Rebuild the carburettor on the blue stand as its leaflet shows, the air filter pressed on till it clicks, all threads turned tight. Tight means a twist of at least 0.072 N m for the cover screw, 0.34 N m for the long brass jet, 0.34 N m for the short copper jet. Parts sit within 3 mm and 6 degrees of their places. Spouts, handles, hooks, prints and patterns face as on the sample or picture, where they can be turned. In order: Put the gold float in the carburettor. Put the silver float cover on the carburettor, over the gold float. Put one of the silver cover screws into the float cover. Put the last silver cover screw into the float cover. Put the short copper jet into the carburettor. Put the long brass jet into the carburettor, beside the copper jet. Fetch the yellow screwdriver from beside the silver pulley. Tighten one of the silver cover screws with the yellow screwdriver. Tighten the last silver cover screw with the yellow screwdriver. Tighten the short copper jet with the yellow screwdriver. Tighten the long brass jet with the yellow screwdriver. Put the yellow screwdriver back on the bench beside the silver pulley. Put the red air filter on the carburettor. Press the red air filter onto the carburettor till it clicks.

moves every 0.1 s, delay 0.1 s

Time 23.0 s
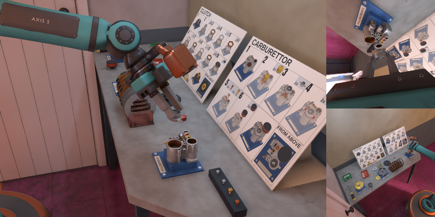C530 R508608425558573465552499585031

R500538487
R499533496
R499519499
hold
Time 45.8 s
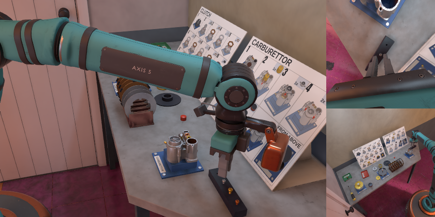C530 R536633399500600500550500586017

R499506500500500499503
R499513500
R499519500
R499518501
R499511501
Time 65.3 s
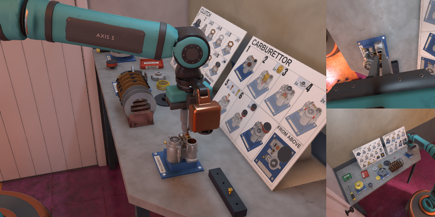C530 R515622429501600500596499527008

hold
hold
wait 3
R498500501
R498502501
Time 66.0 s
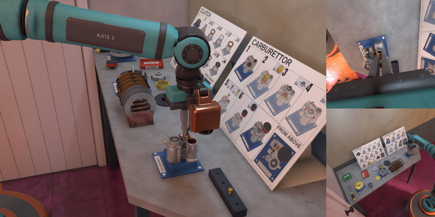C530 R515622429500600500596500527008

R498505501
R498506501
R499506500
R499506500
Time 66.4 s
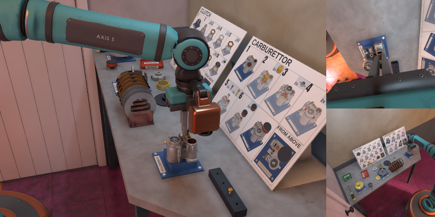C530 R515623429501600500596499527008

R499505500
hold
hold
R499499500
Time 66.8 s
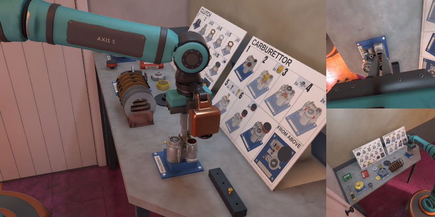C530 R515625429500600500596500527008

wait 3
R499499500500500500510
R499499500500500500509
hold
hold
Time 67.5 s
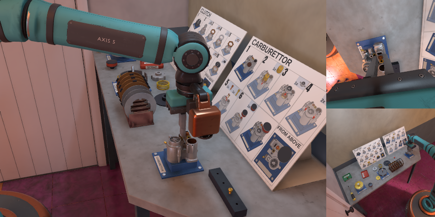C530 R515625429500600500596500527017

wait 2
R499488500500500500503
R501480497500502500500
R508481485500508500500
R516491472500515500500
R523504461500520500500
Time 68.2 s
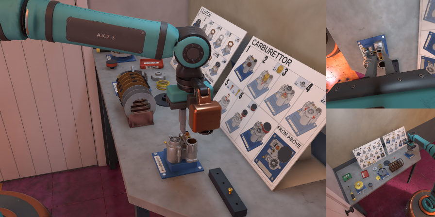C530 R516620428500600500597500524020

R526509457500522500500
R526512455499523500500
R526512455499523500500
R526513456499523500500
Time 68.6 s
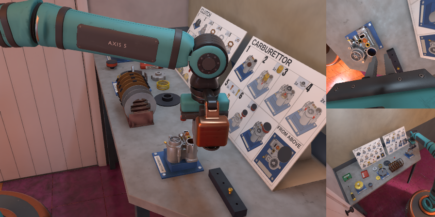C530 R524622414500600500600500500020

R526512456500523500500
R525513457500523500500
R524513460500521499500
R518516469499516499500
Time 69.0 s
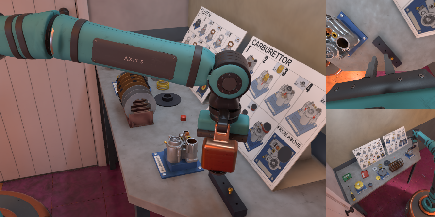C530 R533627399499600500596501473020

R511518480499510499500
R505513491499505500500
hold
R500501500
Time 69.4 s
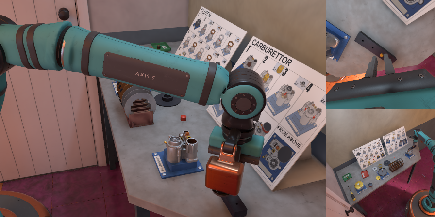C530 R539633391500600500591500459020

hold
hold
R499503500
R499509500
R499512500
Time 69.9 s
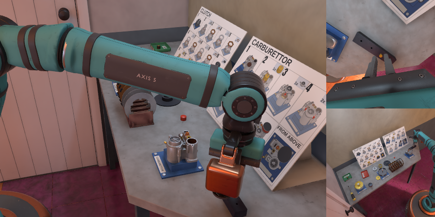C530 R539634390500600500591500459020

R498512501
R498507501
hold
hold
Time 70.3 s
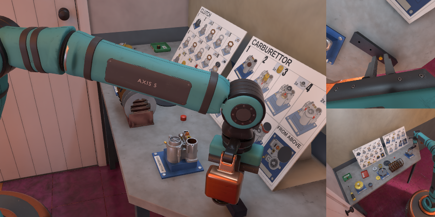C530 R539638390500600500591500459020

hold
R499499501500500500480
hold
hold
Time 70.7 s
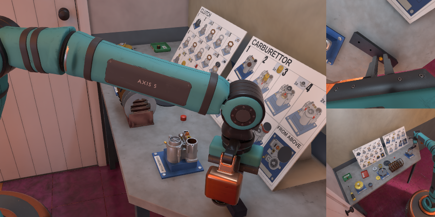C530 R539639390500600500591500459010

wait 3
R499487500
R498475502
R493464510500495499500
R486461521500489500500
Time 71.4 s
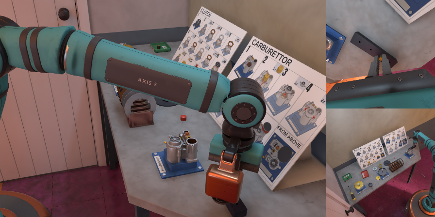C530 R539636390500600500591500459009

R480465532500483500500
R476471538500480500500
R474476542500478500500
R472478542500477500500
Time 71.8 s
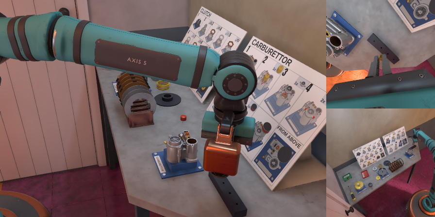C530 R534624399500600500596500474009

R472477543501477500500
R472477542501477500500
R473478543501477500500
R474480541500478500500
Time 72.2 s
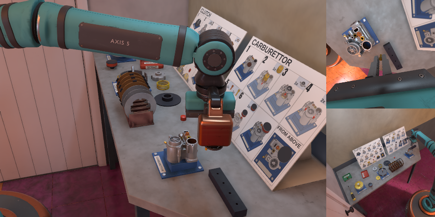C530 R524617413500600500600500500009

R478489536500481500500
R482500527500486500500
R489511516500491500500
R494517507
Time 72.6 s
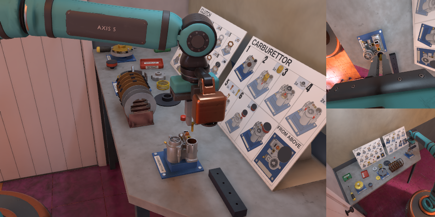C530 R517613425500600500597500523009

R498513502
hold
R499501500
hold
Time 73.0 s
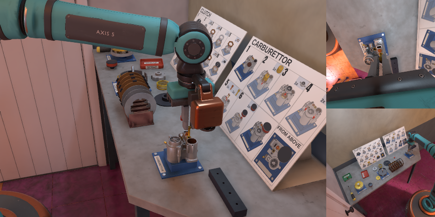C530 R516618427500600500596500527009

hold
R500500501
R500502501
R499504501
R499506500
R499506500
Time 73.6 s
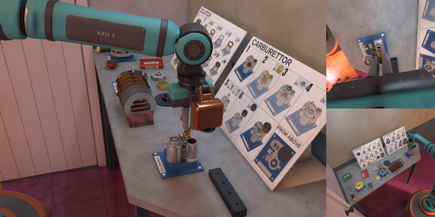C530 R516619427500600500596500527009

R499507500
R499506501
R499505501
R499505501
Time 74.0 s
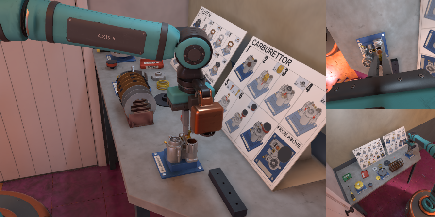C530 R516621427500600500596500527009

R499506500
R499506500
R499506500
R499504501
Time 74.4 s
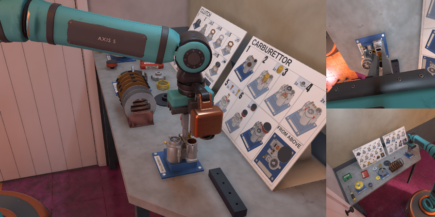C530 R516624427500600500596500527009

R499499501
hold
hold
hold
hold
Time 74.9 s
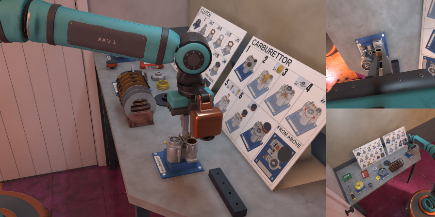C530 R516624427500600500596500527009

hold
R499499501500500500510
R499499501500500500507
hold
hold
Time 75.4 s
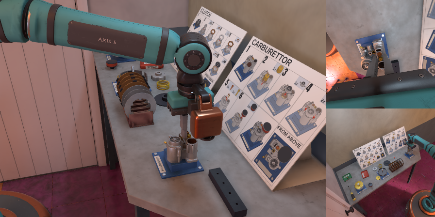C530 R516624427500600500596500527016

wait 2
R499486500
R499472501
R497454504
R494445510501498500500
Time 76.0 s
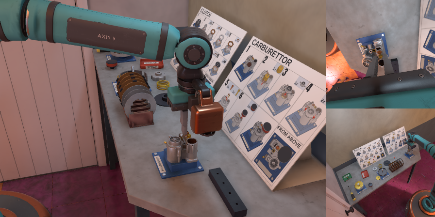C530 R516619427500600500596500527016

R489448525501495500500
R483459541502492499500
R478478555501490499500
R474492562502488499500
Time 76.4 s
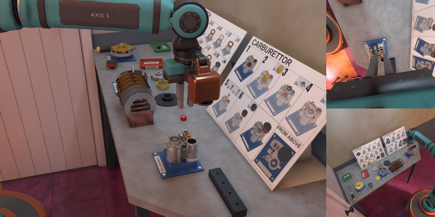C530 R512604436501600501595499532016

R473502564502487499500
R473505565502487499500
R473505565502487499500
R473506565502487499500
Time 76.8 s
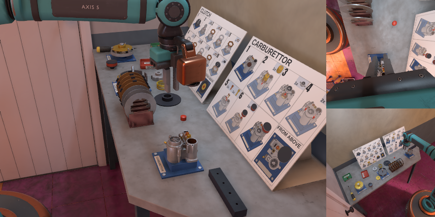C530 R504604457502600503589497546016

R473506565503487499500
R473506565503488499500
R473506566503488499500
R473506565502487499500
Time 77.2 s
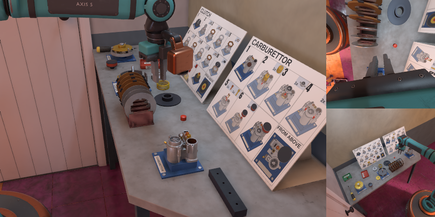C530 R496606476502600505582496557016

R473506565502487499500
R473506565502487499500
R474505565503487499500
R474506565503487499500
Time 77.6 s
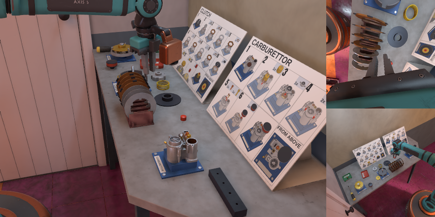C530 R486608500502600507571493570016

R474506564503487499500
R473506565502488499500
R473506565502488499500
R473506565503487499500
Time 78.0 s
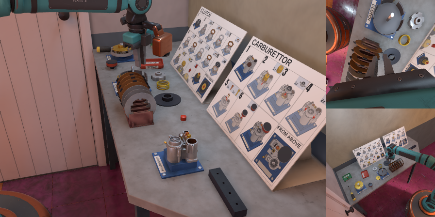C530 R478610519502600509561491578016

R473506565503487500500
R473505564503487500500
R473505564503487499500
R474506564503487499500
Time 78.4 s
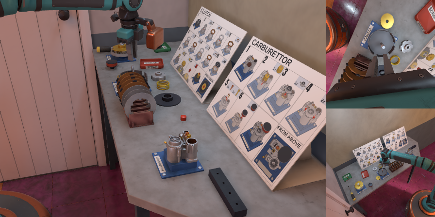C530 R468613544502599512548489587016

R474506564503487499500
R474505564502488499500
R473506565502488499500
R473505565502488499500
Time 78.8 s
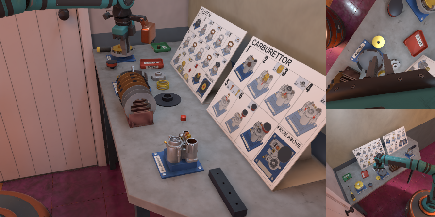C530 R459615566501599514534486593016

R473506564503487500500
R473505564503487500500
R473505564503487499500
R473505564503487499500
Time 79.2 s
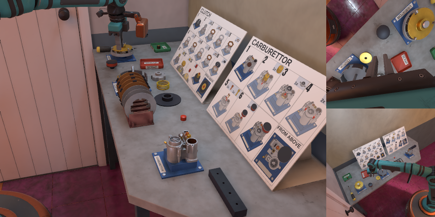C530 R450618588499599516520484597016

R474505564503487499500
R474506563502487499500
R473506564502487499500
R473505564502488499500
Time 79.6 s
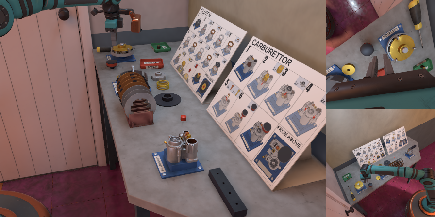C530 R442620609498598518504482598016

R473505564503488499500
R473505563503488499500
R473505563503487499500
R473506563502487500500
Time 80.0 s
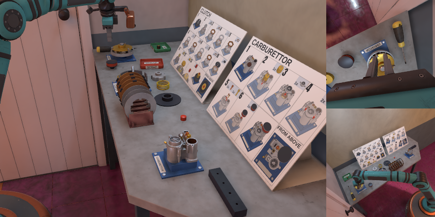C530 R433622631497598520490480597016

R474510561502488500500
R476515555502489500500
R482521539502492499500
R490523521
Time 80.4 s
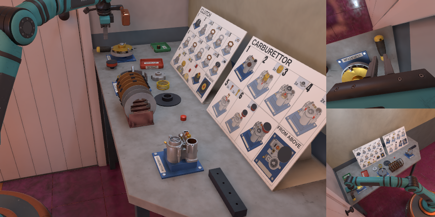C530 R424626652494598521476478595016

R496517507
hold
hold
hold
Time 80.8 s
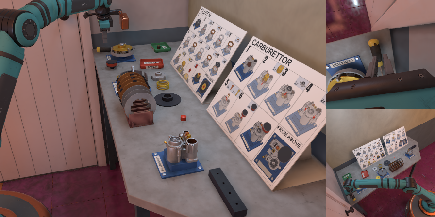C530 R423632655494598521474478594016

hold
hold
hold
R500498498
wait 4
R499503498500500500531
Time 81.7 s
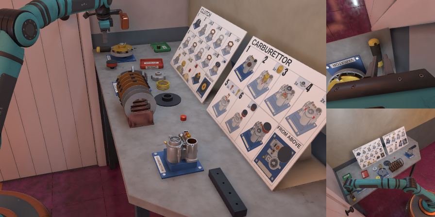C530 R423632655494597522474478594016

R499509497
R499513497
R499515497
R499515498
